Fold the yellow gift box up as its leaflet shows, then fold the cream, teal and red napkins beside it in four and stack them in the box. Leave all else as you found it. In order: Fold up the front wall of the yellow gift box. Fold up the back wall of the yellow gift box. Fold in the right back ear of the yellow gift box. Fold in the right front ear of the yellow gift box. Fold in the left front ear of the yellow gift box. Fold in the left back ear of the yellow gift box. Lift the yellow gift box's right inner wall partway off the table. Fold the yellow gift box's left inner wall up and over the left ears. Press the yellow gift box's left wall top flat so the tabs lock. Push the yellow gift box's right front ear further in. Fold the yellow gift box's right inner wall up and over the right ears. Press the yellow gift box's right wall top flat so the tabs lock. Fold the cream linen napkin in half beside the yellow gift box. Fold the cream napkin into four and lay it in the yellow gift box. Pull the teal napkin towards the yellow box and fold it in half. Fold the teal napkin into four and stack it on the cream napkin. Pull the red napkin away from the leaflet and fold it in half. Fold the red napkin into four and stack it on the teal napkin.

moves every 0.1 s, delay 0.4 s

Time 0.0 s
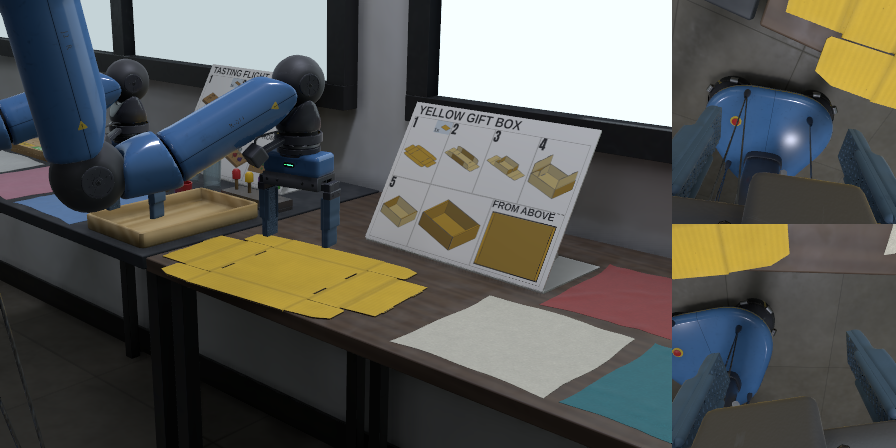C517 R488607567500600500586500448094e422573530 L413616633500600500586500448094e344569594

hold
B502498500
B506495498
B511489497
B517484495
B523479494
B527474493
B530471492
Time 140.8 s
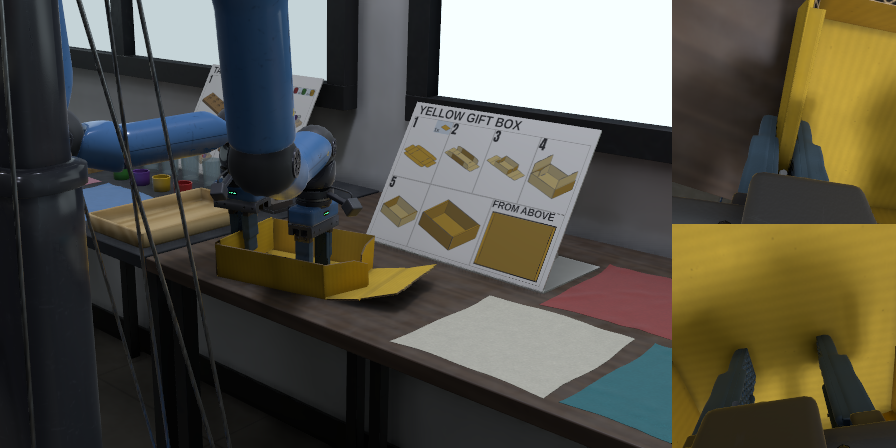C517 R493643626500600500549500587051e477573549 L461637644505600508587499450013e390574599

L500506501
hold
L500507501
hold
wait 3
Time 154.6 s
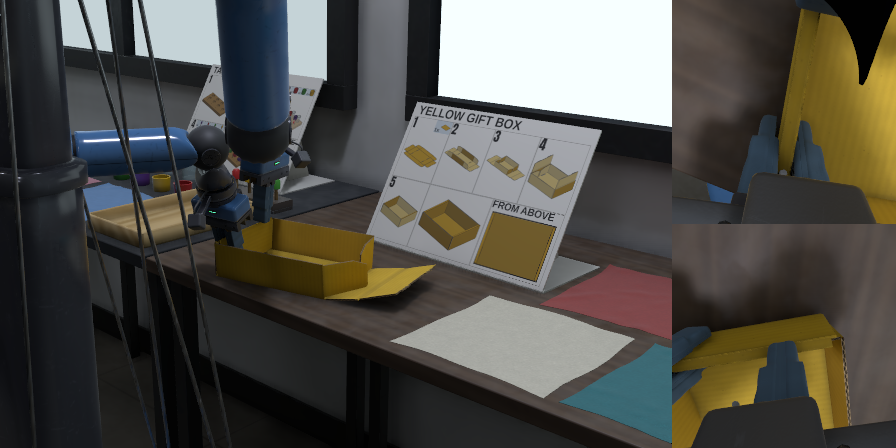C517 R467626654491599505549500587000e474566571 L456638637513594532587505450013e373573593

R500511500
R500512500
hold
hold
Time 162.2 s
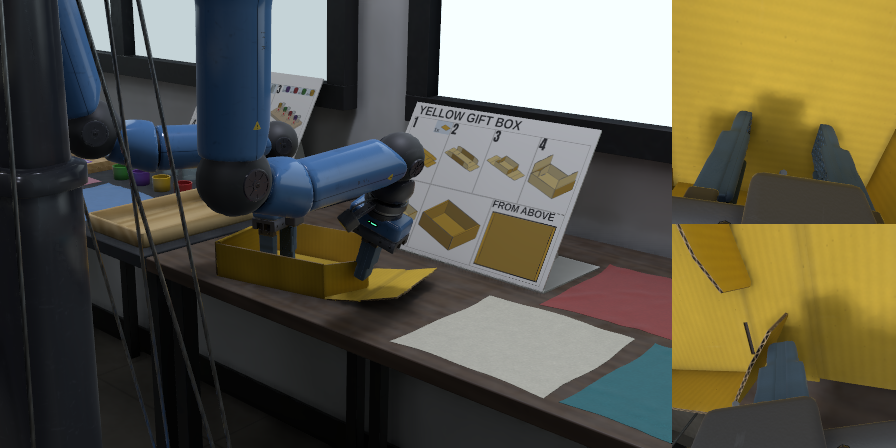C517 R513634601478593529582534453000e469574529 L477643635500600500450500413050e404573605

hold
hold
hold
R490500507
R480500514
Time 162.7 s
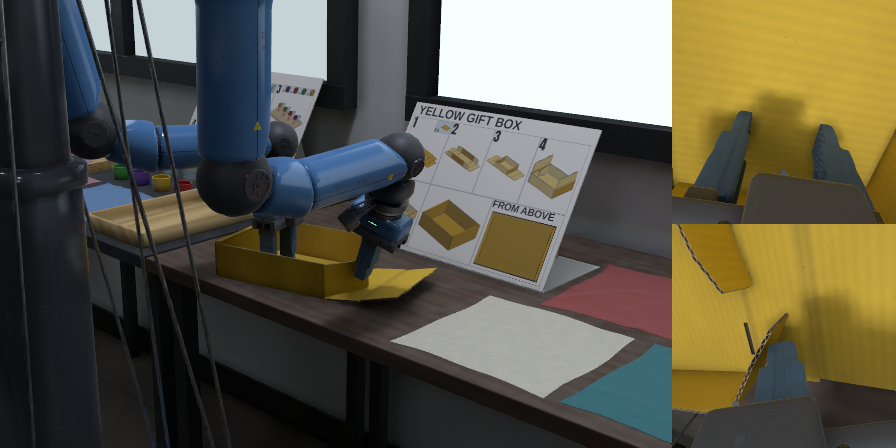C517 R514633601478593529582534453000e469574529 L477643635500600500450500413050e404573605

R477500517
R478501516
R478501514
R478500510
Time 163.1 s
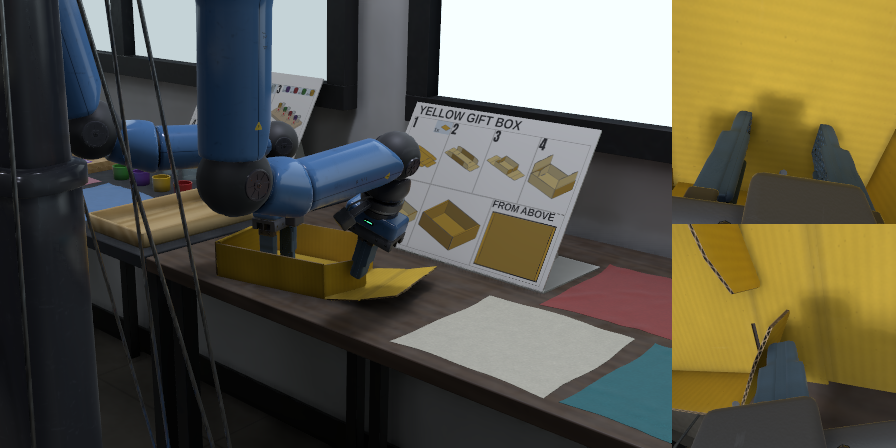C517 R510633603478593529582534453000e469574528 L477643635500600500450500413050e404573605

R481500506
R485500503
R488500501
R490500500
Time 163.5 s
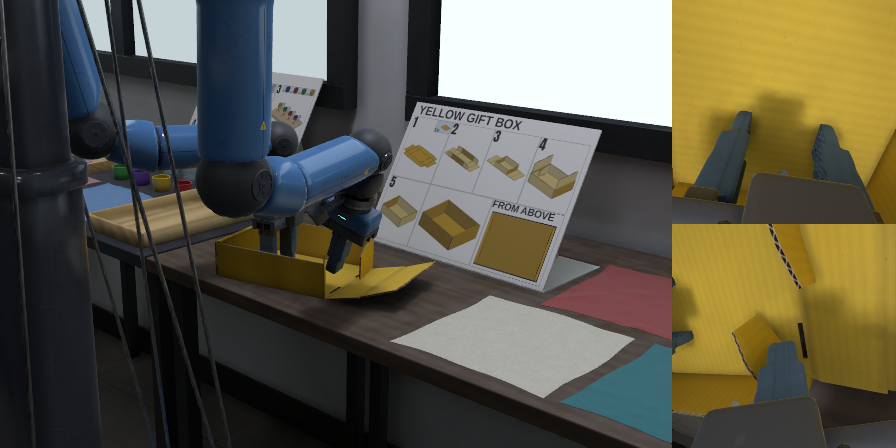C517 R500634609478593529582534453000e470574527 L477643635500600500450500413050e404573605

hold
R499500500
hold
hold
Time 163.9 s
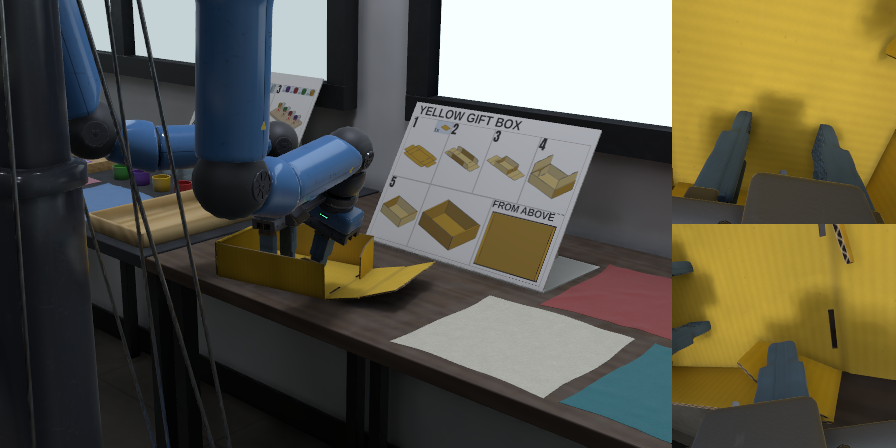C517 R494633610478593529582534453000e469574524 L477643635500600500450500413050e404573605

R510500501
R520500500
R527499496
R530497492
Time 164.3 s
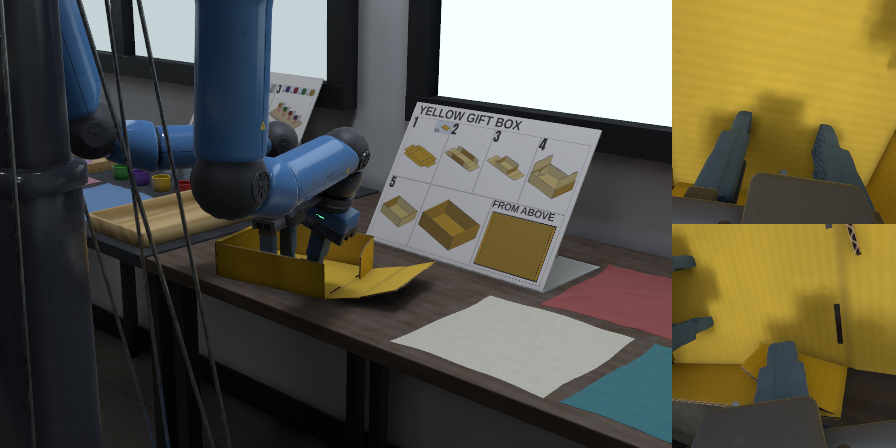C517 R493633610478593529582534453000e469574523 L477643635500600500450500413050e404573605

R531495489
R531494488500500500500
R530493490501500503500
R529492493502500506500
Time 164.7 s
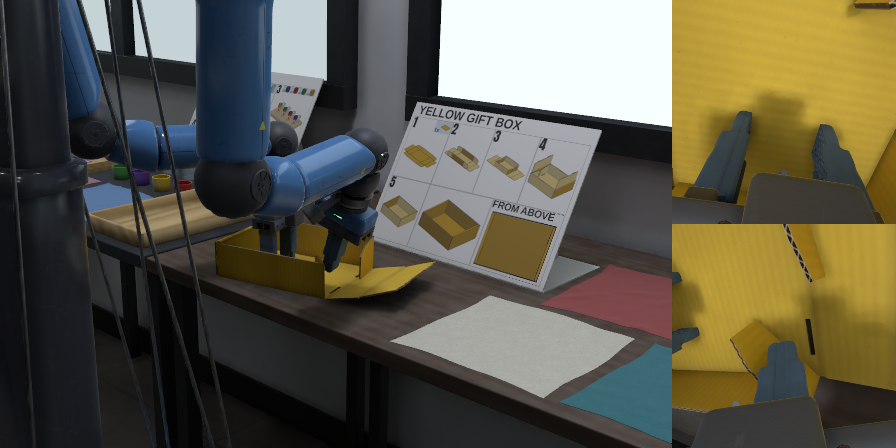C517 R500633609477593529582534453000e469574526 L477643635500600500450500413050e404573604

R529493494503499507500
R529495494503499507500
R529497494503500507500
R529498494503500508500
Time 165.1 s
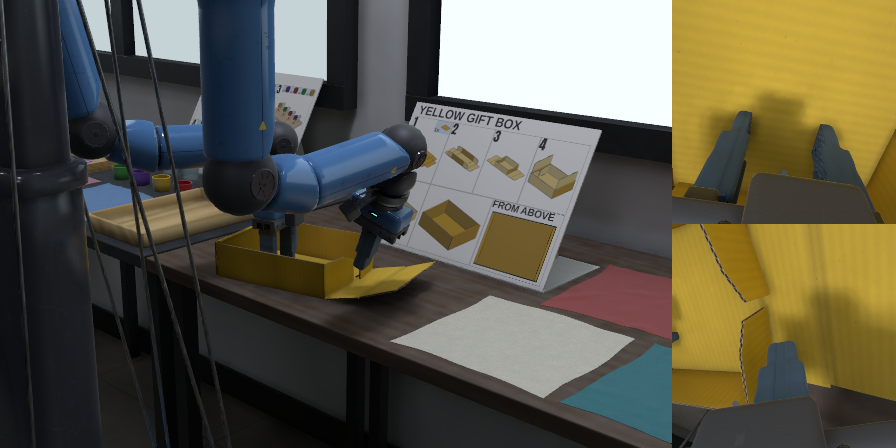C517 R513630604475592530581537454000e471574530 L477643635500600500450500413050e404573605

R529501495503500508500
R529504496503500507500
R526510496503499507500
R522517498503499507500
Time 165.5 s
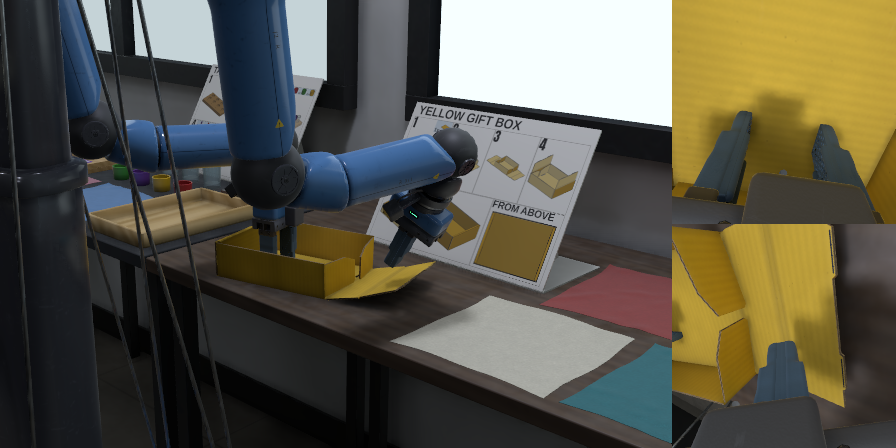C517 R527627601464586535576549457000e480574537 L477643635500600500450500413050e404573604

R511523501503500507500
R501525504503500507500
R498516503
R499505502
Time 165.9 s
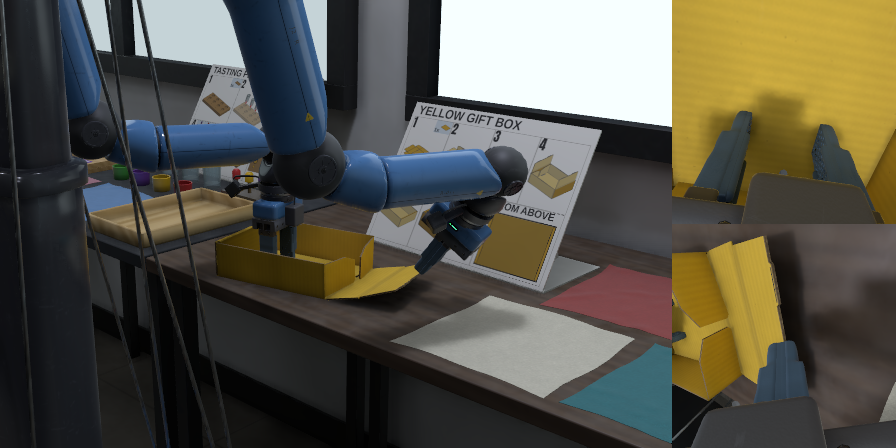C517 R539631598453579539569560461000e493572542 L477643635500600500450500413050e404573604

R500501501
hold
hold
hold
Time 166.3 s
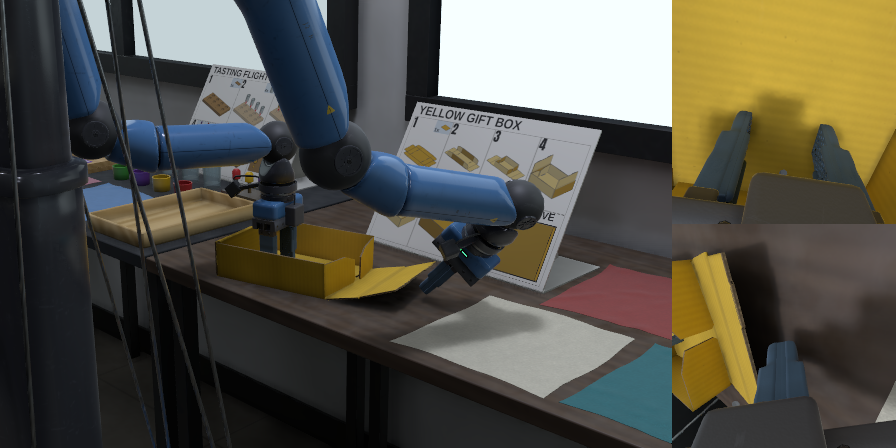C517 R540638599447574542565567463000e502569545 L477643635500600500450500413050e404573604

R501501501
R501502501
hold
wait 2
R493500505
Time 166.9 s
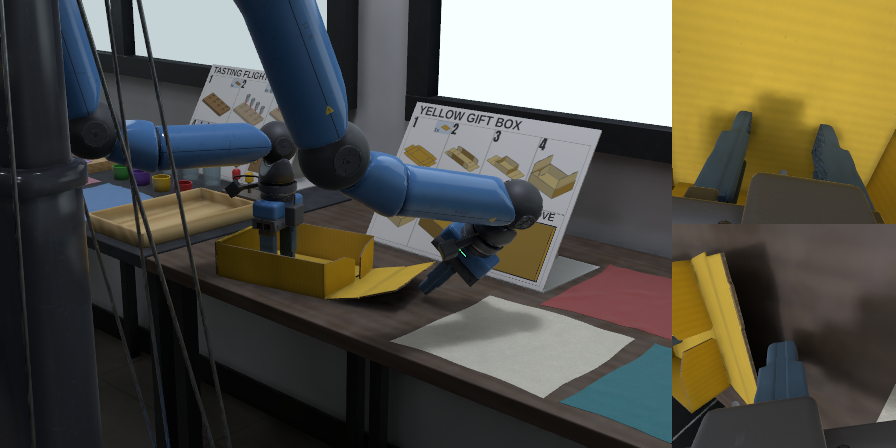C517 R540639599448574542565567463000e501570545 L477643635500600500450500413050e404573604

R486499509
R487494507
R493488505
R495485504
R494484504
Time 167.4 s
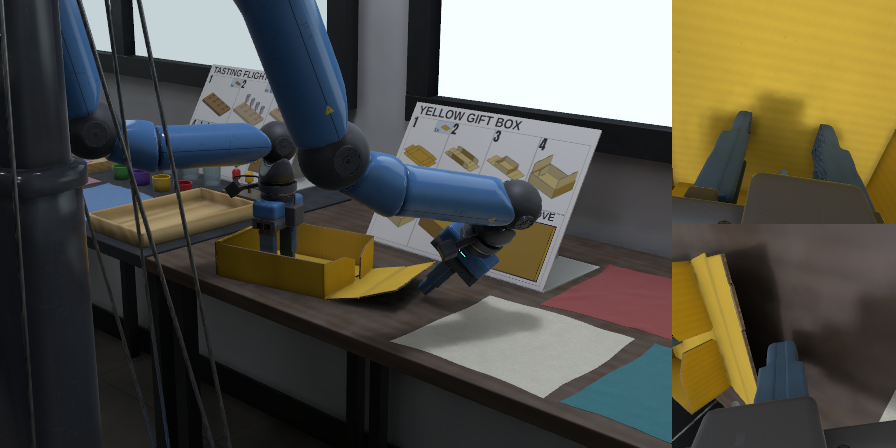C517 R539639600448574542565567463000e500570545 L477643635500600500450500413050e404573605

R493485505500500500500
R493486505499500499510
R493487505499500498500
R493488505499500498522
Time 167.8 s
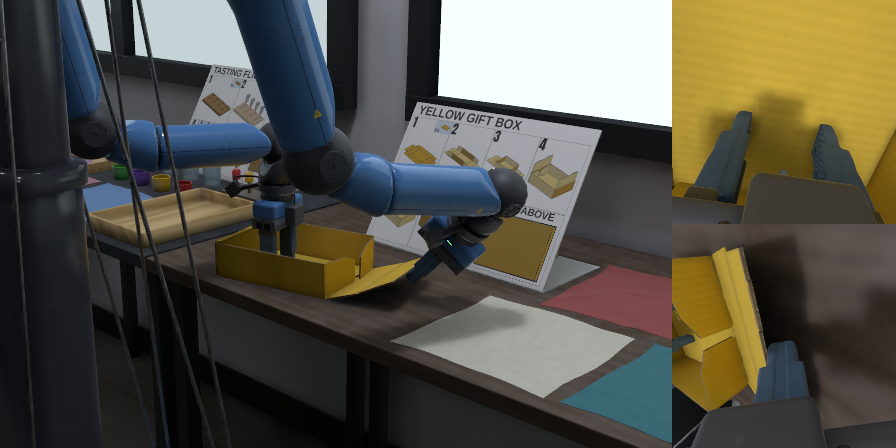C517 R535635602448574542565566463000e496571544 L477643635500600500450500413050e404573605

R492490506499500499500
R493492506499500499500
R495496504
R499499502
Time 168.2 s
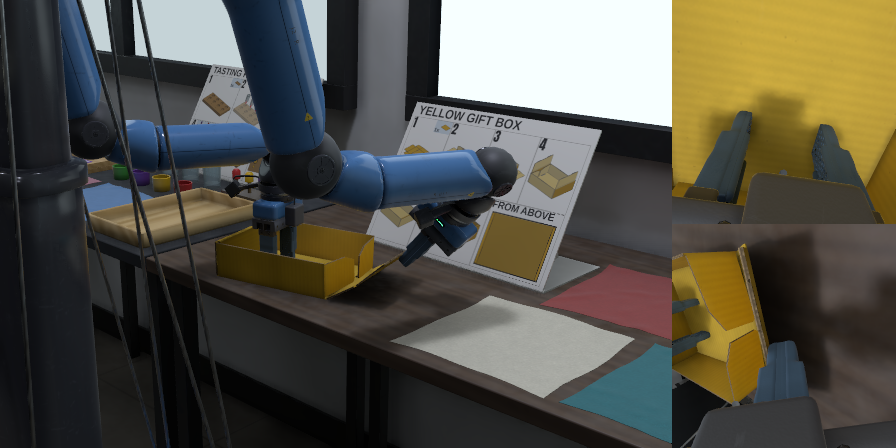C517 R531627604450576541566565462000e491572543 L477643635500600500450500413050e404573605

hold
hold
R496497503500500499512
R491493506499500498524
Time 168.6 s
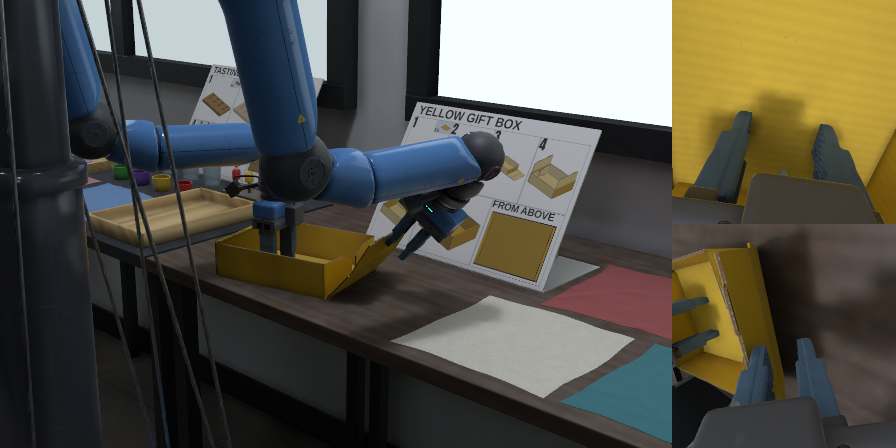C517 R528624606451577540568563461022e488573542 L477643635500600500450500413050e404573605

R488494508
R486495509499500499528
R485496510499500498500
R484497510499500498500
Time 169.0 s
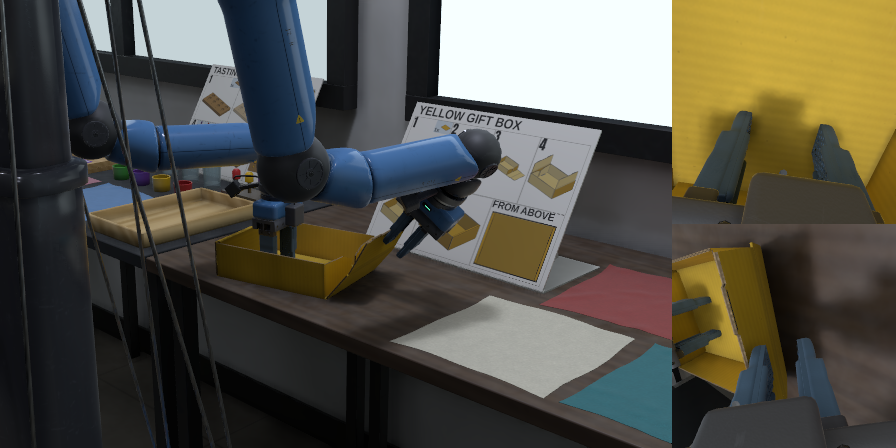C517 R527622607452578540568562461022e488573542 L477643635500600500450500413050e404573604

R483498510498500499500
R483499510499500499500
R485501510500500499500
R486503510
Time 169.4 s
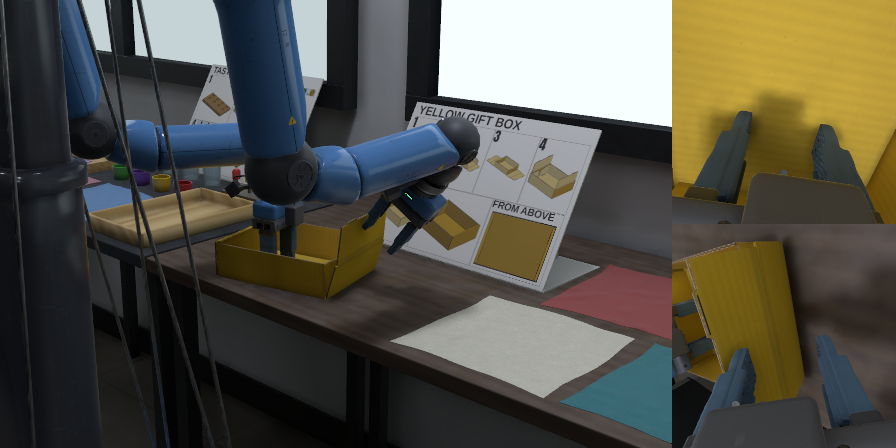C517 R520620611454580539570559460050e484574540 L477643635500600500450500413050e404573605

R488505509
R490506507
R491508507
R491509506
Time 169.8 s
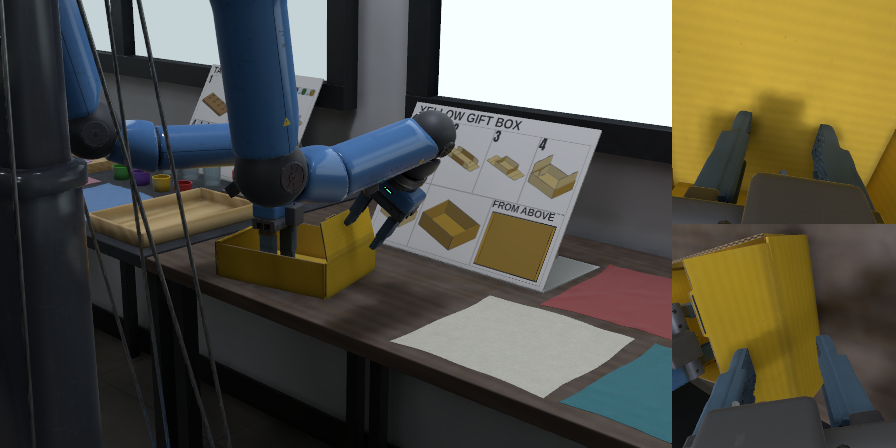C517 R513620615456582538571557459050e480574539 L477643635500600500450500413050e404573605

R493509505
R495509504
R497506503
hold
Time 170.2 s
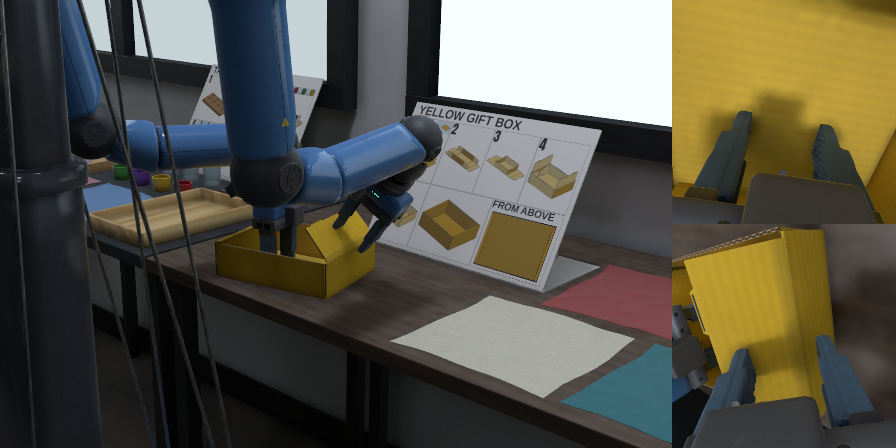C517 R508623618456581538571557460050e479574538 L477643635500600500450500413050e404573605

hold
hold
R496504496501503496500
R493507492503505491500
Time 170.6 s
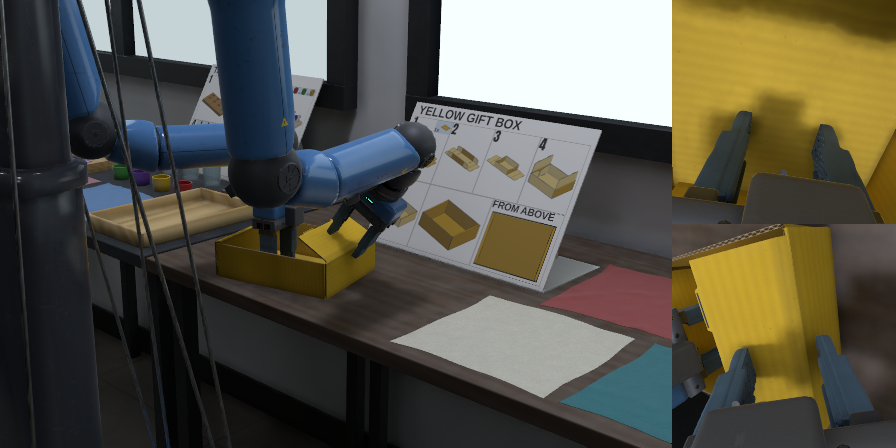C517 R506625619456581538571557460050e478574538 L477643635500600500450500413050e404573605

R490508489503506486500
R490507488502506484500
R491507488502504484500
R492508489501503484503
R495510493498502487500
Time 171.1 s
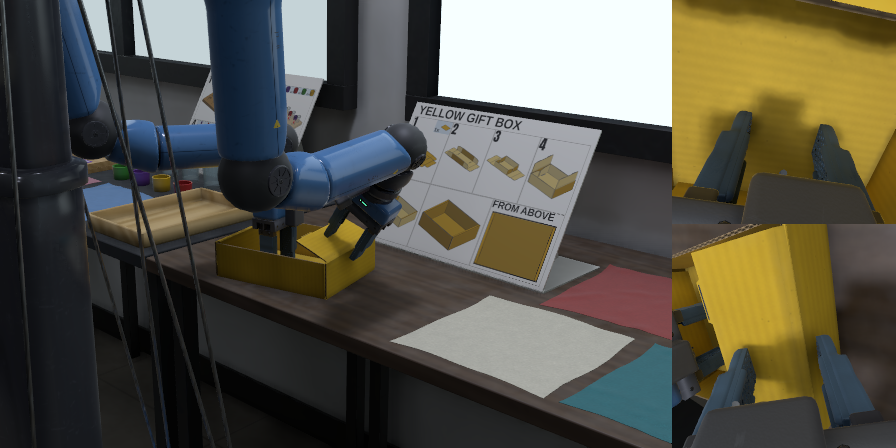C517 R505626617463583541573554458050e474574533 L477643635500600500450500413050e404573604

R498510497496501491500
R500510499495500493500
R502509500495500493494
R503507500496500494500
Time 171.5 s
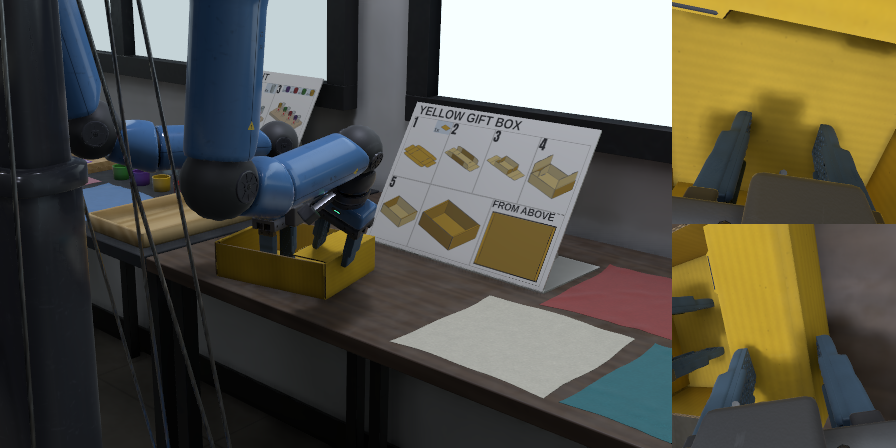C517 R501628613487588546581536454050e465573519 L477643635500600500450500414050e404573605

R503505500497500495491
R503505500497500495500
R503505500497500495488
R504505500498500496500 L499508500
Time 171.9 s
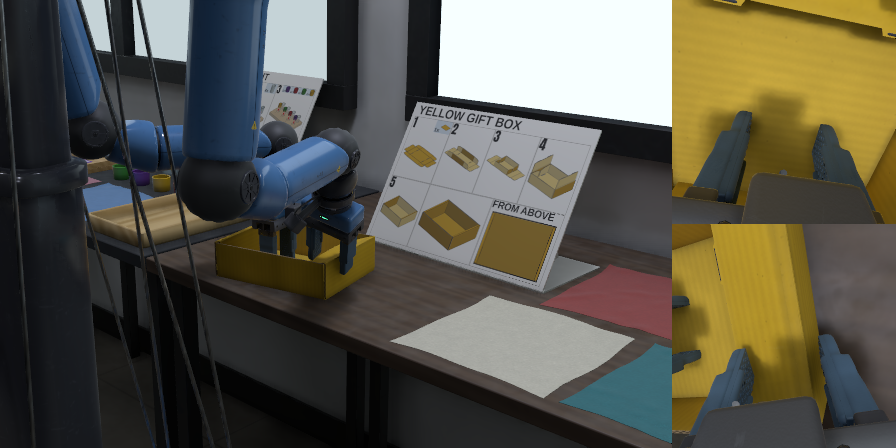C517 R500632612497591541584524452053e466573517 L477643635500600500450500414050e404573604

R504506499498500496493
R504505499497500496496
R503505500497500496494
R504505500498500497496
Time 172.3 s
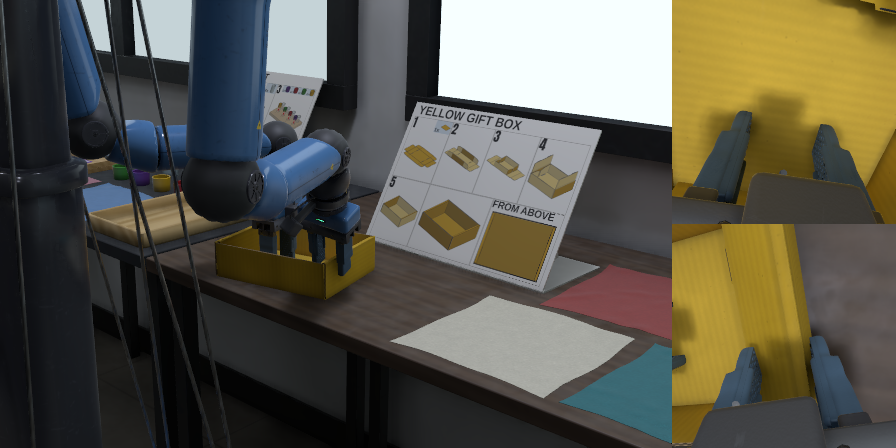C517 R501633611506593537586514451040e467573517 L477643635500600500450500414050e404573604

R504504499498500497491
R505504499498500497500
R505503499498500497500
hold
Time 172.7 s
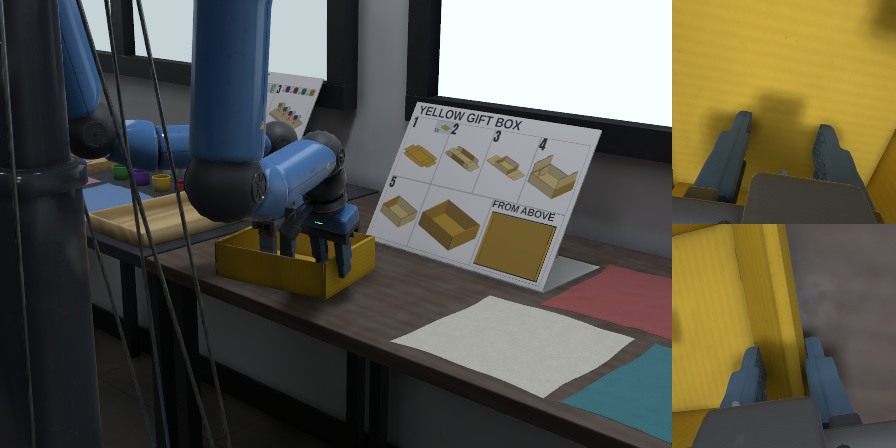C517 R502635611511594533586508450033e468573517 L477643635500600500450500414050e404573605

hold
R503502500499500499497
hold
hold
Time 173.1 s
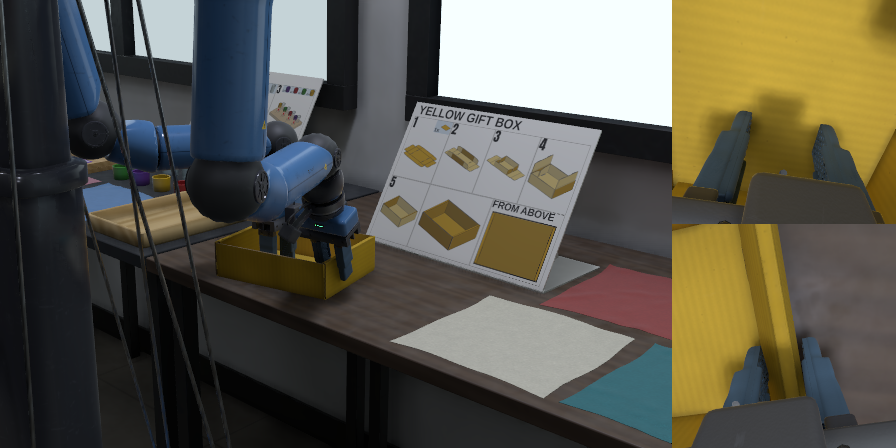C517 R503636610514594531587503450030e468573517 L477643635500600500450500414050e404573605

R503502500499500499496
R503502500499500499509
R503502500499500499490
hold
R503502500499500499504
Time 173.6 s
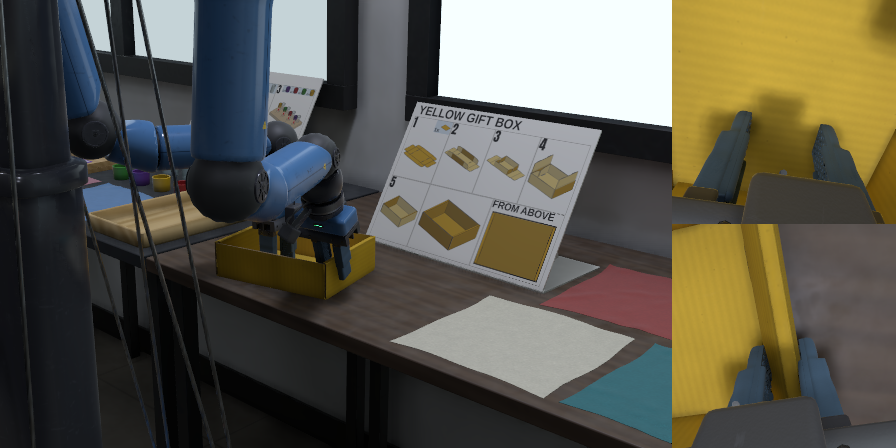C517 R503636610515594531587503450025e469573517 L477643635500600500450500414050e404573605

R504503500499500498500
R505504499498500497504
R506504498497500495500
R507505498497500495500
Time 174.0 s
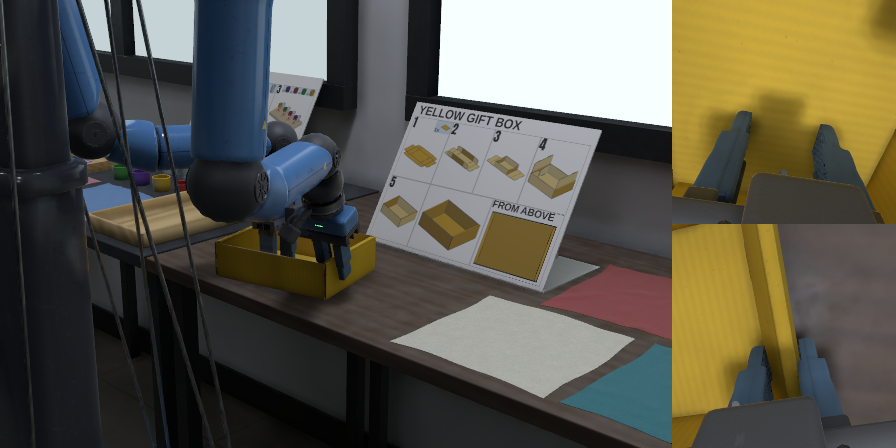C517 R503636610515594531587503450024e469573517 L477643635500600500450500414050e404573605

R507505498496500495500
R507506498496500495500
R507506498497500495500
R507506497497500494500
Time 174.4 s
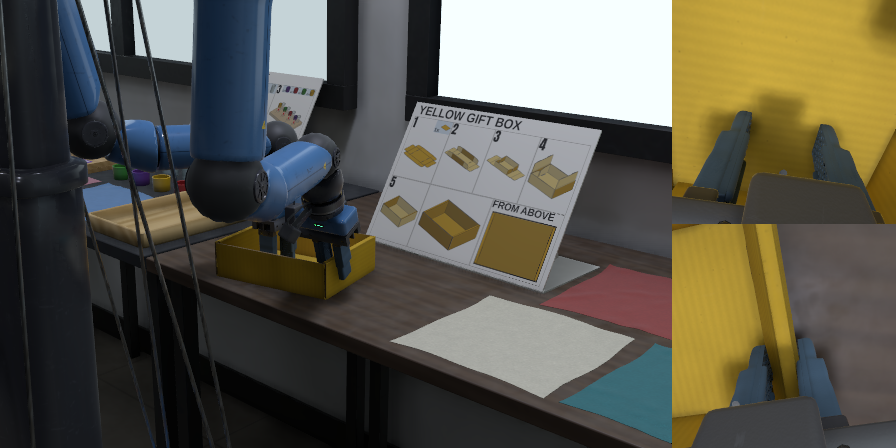C517 R503636610515594531587502450023e469573517 L477643635501600500450500414050e404573605

hold
R507507497497500495504
hold
hold
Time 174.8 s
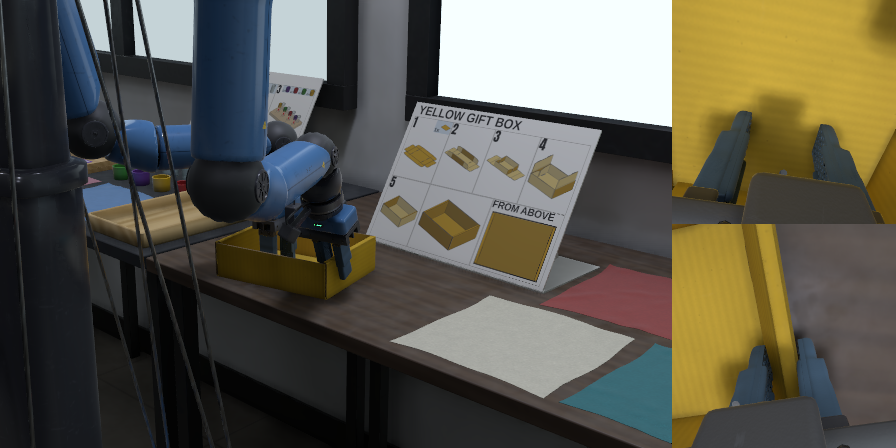C517 R503636610517594530587500450023e469573517 L477643635501600500450500413050e404573605

R507507497497500496500
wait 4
R505505498498500498490
R504503499500500501500
R502501500501500503500
R501499501501500503490
R501499501500500501490
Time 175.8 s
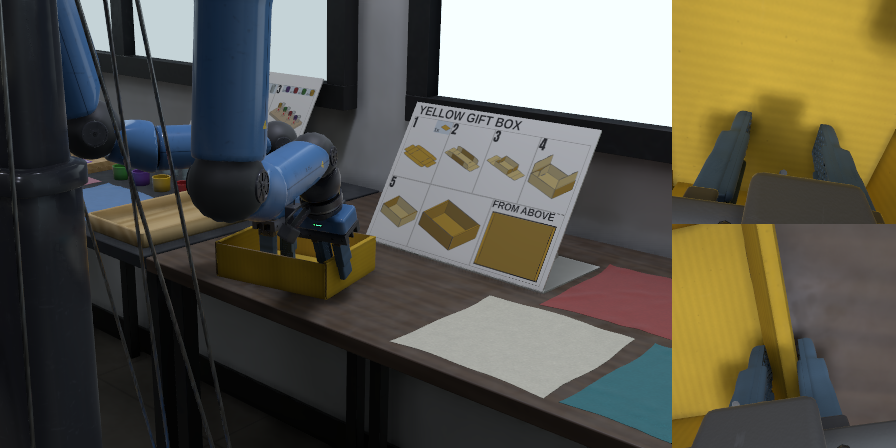C517 R503636610518594530587499450023e469573517 L477643635501600500450500413050e404573605

R501499500499500499491
R501499500499500499492
R501499500499500499492
R502499500499500498493
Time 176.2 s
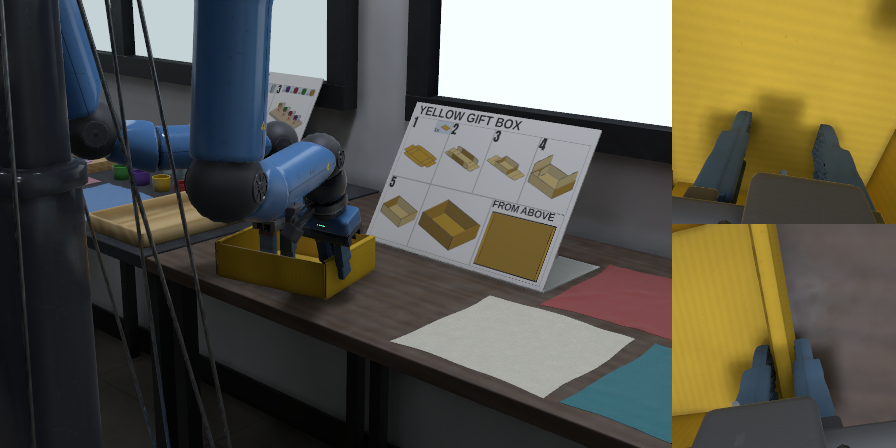C517 R503636610512594533587506450017e468573517 L477643635500600500450500413050e404573604

hold
L499508500
hold
hold
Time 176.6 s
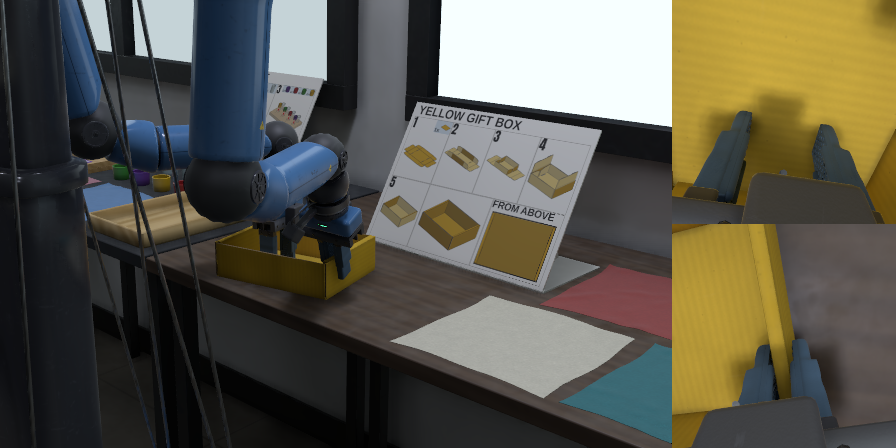C517 R503636610512594533586507450015e468573517 L477643635500600500450500414050e404573604

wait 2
R502499500498500497500
R502499500497500496500
R502499500497500495500
R503500500497499495500
R502500500497499495500
R502500499497500495500
